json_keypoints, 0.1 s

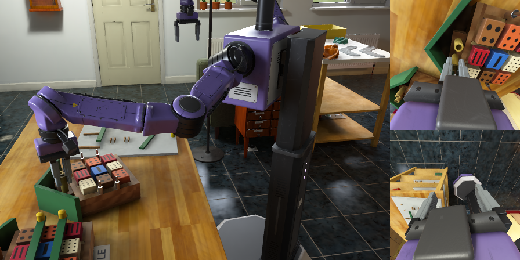R 529 -245 278, 0 0 -100, -62 -79 0, 94. L 298 743 85, 0 -1 -100, -46 -89 0, 17. Base. Camera -406 1239 596, 47 -78 -42, -86 -52 0
{"right": {"points": [529.2, -244.9, 397.9, 564.3, -199.8, 277.9, 493.8, -289.4, 277.8]}, "left": {"points": [297.8, 744.0, 205.3, 290.0, 727.0, 85.3, 306.8, 759.5, 85.2]}, "base": [0.0, 0.0, 0.000]}

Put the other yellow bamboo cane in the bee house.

{"right": {"points": [529.1, -244.7, 397.9, 564.2, -199.7, 277.9, 493.8, -289.3, 277.8]}, "left": {"points": [297.8, 744.1, 192.0, 290.9, 728.8, 72.1, 306.1, 758.0, 72.0]}}
